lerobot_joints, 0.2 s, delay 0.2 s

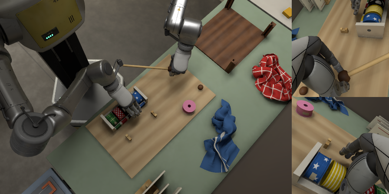R joints 88 32 -109 130 32 -81 135, 496 30 73, 0 9 -100, 100 -1 0, 104, tips 9 -10 133, 25 111 135, 7 112 136, -12 113 131. L joints 78 82 -97 126 88 -37 14, 518 273 104, -26 2 -97, -66 73 19, 10, tips 15 -31 133, 17 -66 135, 7 -48 67, -11 -47 60. Torso joints 760. Base. Camera 798 -164 1093, -25 24 -94, 69 72 0
{"right_j1.pos": 87.6, "right_j2.pos": 31.7, "right_j3.pos": -109.2, "right_j4.pos": 130.4, "right_j5.pos": 32.3, "right_j6.pos": -81.4, "right_j7.pos": 134.8, "right_grip.pos": 100, "right_thumb_x.pos": 8.7, "right_thumb_y.pos": -10.4, "right_thumb_z.pos": 132.9, "right_index_x.pos": 25.0, "right_index_y.pos": 110.9, "right_index_z.pos": 135.4, "right_middle_x.pos": 6.7, "right_middle_y.pos": 112.5, "right_middle_z.pos": 135.6, "right_ring_x.pos": -11.8, "right_ring_y.pos": 113.4, "right_ring_z.pos": 130.9, "left_j1.pos": 78.5, "left_j2.pos": 82.0, "left_j3.pos": -96.9, "left_j4.pos": 126.3, "left_j5.pos": 88.2, "left_j6.pos": -36.6, "left_j7.pos": 13.9, "left_grip.pos": 9, "left_thumb_x.pos": 15.5, "left_thumb_y.pos": -31.2, "left_thumb_z.pos": 133.2, "left_index_x.pos": 16.8, "left_index_y.pos": -66.0, "left_index_z.pos": 134.5, "left_middle_x.pos": 7.0, "left_middle_y.pos": -48.4, "left_middle_z.pos": 67.5, "left_ring_x.pos": -10.7, "left_ring_y.pos": -46.7, "left_ring_z.pos": 60.2, "t1.pos": 760.4, "forward.pos": 0.0, "left.pos": 0.0, "turn_left.pos": 0.0}

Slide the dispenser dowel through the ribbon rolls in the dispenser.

{"right_j1.pos": 87.6, "right_j2.pos": 31.7, "right_j3.pos": -109.2, "right_j4.pos": 130.4, "right_j5.pos": 32.3, "right_j6.pos": -81.4, "right_j7.pos": 134.7, "right_grip.pos": 100, "right_thumb_x.pos": 8.6, "right_thumb_y.pos": -9.5, "right_thumb_z.pos": 133.6, "right_index_x.pos": 25.1, "right_index_y.pos": 112.9, "right_index_z.pos": 134.7, "right_middle_x.pos": 6.7, "right_middle_y.pos": 112.7, "right_middle_z.pos": 135.6, "right_ring_x.pos": -11.7, "right_ring_y.pos": 113.5, "right_ring_z.pos": 130.9, "left_j1.pos": 71.2, "left_j2.pos": 87.9, "left_j3.pos": -97.3, "left_j4.pos": 129.0, "left_j5.pos": 68.5, "left_j6.pos": -33.0, "left_j7.pos": 39.4, "left_grip.pos": 0, "left_thumb_x.pos": 18.4, "left_thumb_y.pos": -65.2, "left_thumb_z.pos": 118.2, "left_index_x.pos": 23.0, "left_index_y.pos": -35.0, "left_index_z.pos": 119.9, "left_middle_x.pos": 7.0, "left_middle_y.pos": -48.4, "left_middle_z.pos": 67.9, "left_ring_x.pos": -10.6, "left_ring_y.pos": -46.0, "left_ring_z.pos": 60.6, "t1.pos": 760.4, "forward.pos": 0.0, "left.pos": 0.0, "turn_left.pos": 0.0}
